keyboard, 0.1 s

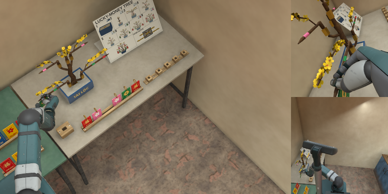R -562 1961 1082, -68 39 63, 73 22 65, 0, tips 15 38 124, 16 53 126, 6 44 66. Base. Camera 2172, 0 88 48, 100 1 0

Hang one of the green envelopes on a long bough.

> d9 w8 e1
